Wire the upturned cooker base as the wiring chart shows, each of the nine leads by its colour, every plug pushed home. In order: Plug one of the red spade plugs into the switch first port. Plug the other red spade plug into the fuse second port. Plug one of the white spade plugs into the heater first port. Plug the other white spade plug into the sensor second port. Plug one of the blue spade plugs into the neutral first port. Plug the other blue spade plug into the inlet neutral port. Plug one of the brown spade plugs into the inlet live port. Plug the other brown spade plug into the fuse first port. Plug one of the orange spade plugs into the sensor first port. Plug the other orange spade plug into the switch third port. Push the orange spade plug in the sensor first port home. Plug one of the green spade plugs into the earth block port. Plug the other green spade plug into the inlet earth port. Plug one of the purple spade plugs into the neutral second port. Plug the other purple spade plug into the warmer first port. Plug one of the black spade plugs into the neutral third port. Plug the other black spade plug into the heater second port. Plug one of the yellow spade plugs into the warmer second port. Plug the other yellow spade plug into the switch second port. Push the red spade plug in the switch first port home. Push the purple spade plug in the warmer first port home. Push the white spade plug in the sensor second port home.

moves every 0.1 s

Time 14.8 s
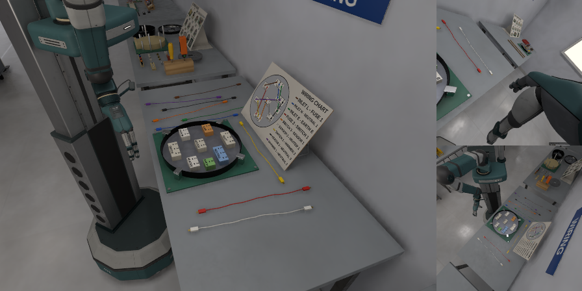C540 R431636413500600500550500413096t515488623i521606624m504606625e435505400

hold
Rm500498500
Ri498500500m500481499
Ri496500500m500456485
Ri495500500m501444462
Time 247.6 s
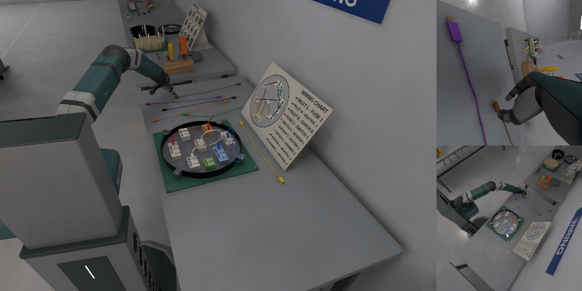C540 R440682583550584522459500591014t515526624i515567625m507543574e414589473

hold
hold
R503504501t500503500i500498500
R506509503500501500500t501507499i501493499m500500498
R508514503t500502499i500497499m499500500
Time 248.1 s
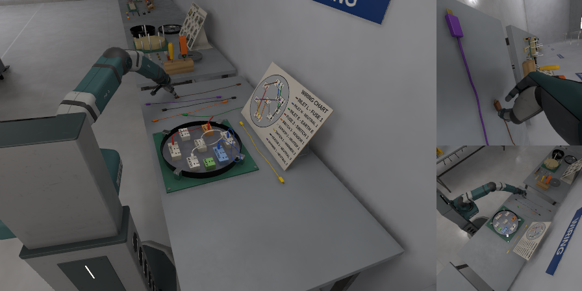C540 R442684584550584522460500592008t516530624i516563625m507543573e414591473

R507515503t501507498i501493498m500500499
R504513502t499498501i499502501m500500501
R501510500500500500500m500500501
R500506499t499497501
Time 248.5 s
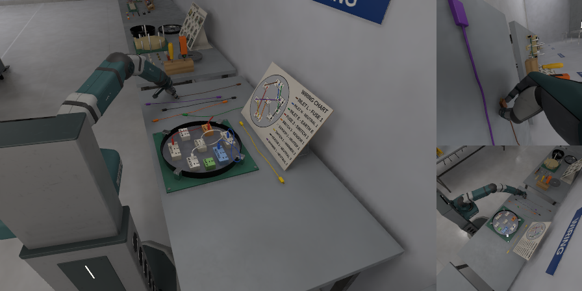C540 R443688584550584522460500592007t514530624i515562625m506543574e415596474

R500505499t501498500
Rt501498500i500503500
hold
Rt501504501i500497501
Ri500498501
Rt501505500i501496500
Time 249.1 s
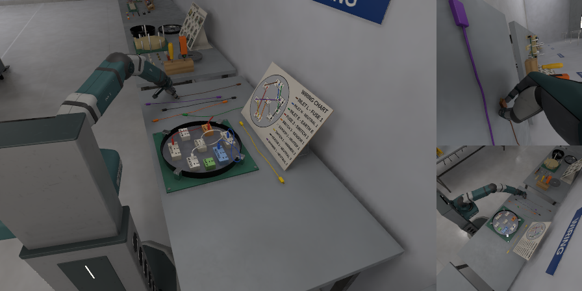C540 R443688584550584522460500592006t514531625i515561626m506543574e415596474

Rt501507500i501493500
Rt501507500
Rt501502500i501495500
Rt501505498i501494498m500500499
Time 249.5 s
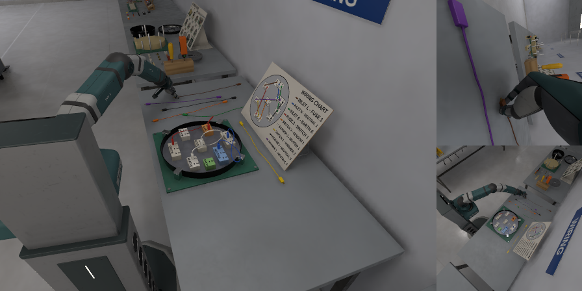C540 R443688585550584523460499592002t515535626i515559627m506543574e415596474

Rt501510496i502490496m500500497
Rt502514495i503486494
Rt501512496m500500497
Rt501512496i502485495m500500497
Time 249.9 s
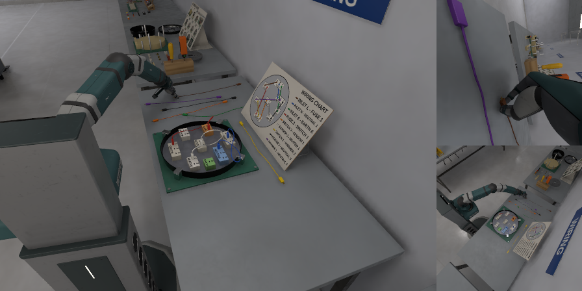C540 R443688585550583523460499592000t515537624i516559626m506544571e415596474

Ri502485495m500500497
Rm500500497
R501505498498501501500t501510497i502486496m500500497
R501503500497504505500t501508497i502488496m500500497
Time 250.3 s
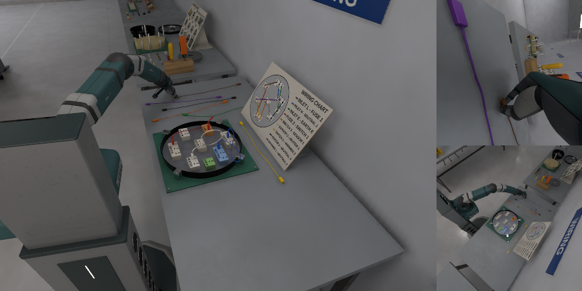C540 R443688585550584522460499592000t515537624i515560626m506544568e415596474

R502501502495509511500t501507498i502489497m500500497
R503501502494517517500t501507498i502490497m500500497
R504502502493523522500t501507498i501492497m500501498
R504503501495526524500i501493498
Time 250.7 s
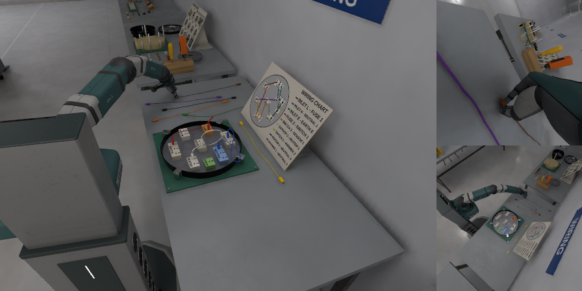C540 R443688585533594507481499598001t514535624i516558626m506544564e416602475

R504503500497528523500t501507499m500500501
R504503499500529523500
R505504499503530522500t502506498m500499502
R505504498505530521500t502506498i501494498
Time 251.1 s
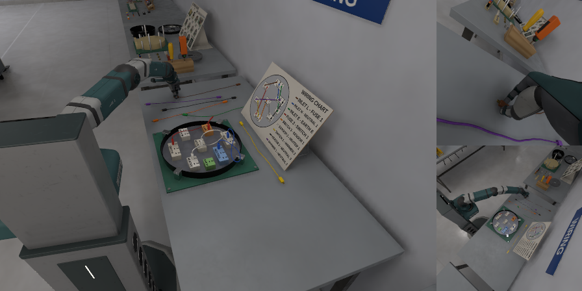C540 R443688585503600500521499598001t513535625i516558626m506544565e419607475

R504504497507530521500m500500502
R504505497510530521500
R503505497512529520500
R502506496515527520500
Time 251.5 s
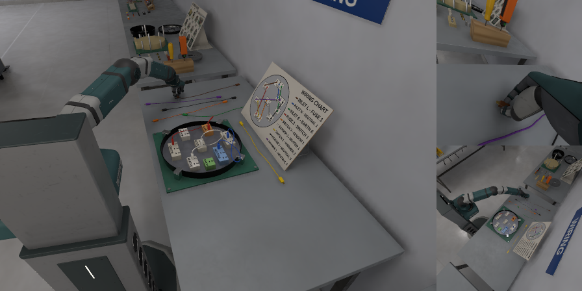C540 R444688585477596518559499581001t513535624i516559626m506544567e420601474

R502507496518526519500t504505499
R503508496521524519500
R504509496523521519500t502505499
R504509497526519518500
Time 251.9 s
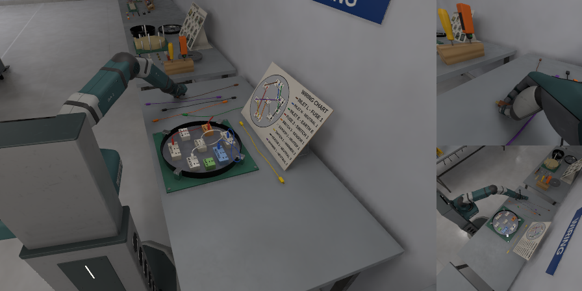C540 R445688585465577553583499556001t517535625i516558626m506544567e421596473

R503509497528516517500
R502508497524511513500t498506499m500500501
R502506497518507509500
R501504498510503505500
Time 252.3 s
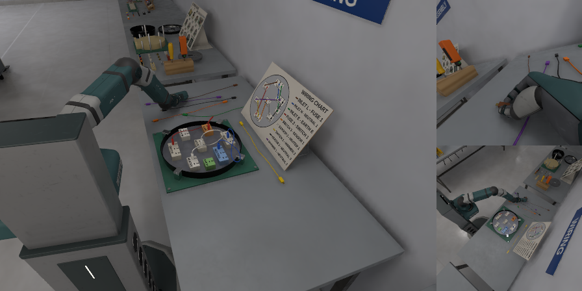C540 R446689585465548580591499541002t517534625i516558626m507544568e422601474

R501503499
hold
hold
R500501500t498511496i501491497
R499499500t498516494i502486495m500500498
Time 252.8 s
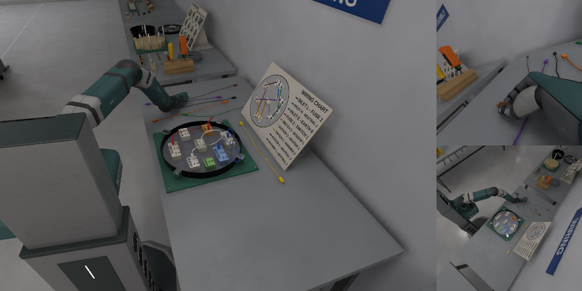C540 R446689585465545582592499540002t517534625i516558626m507544568e422602474

R499493500t498518494i502484495m500500497
R500484500t499517494i503484494
R504469498499501500500t500511496i502488496m500500497
R509456495498501500500t501507498i501491497
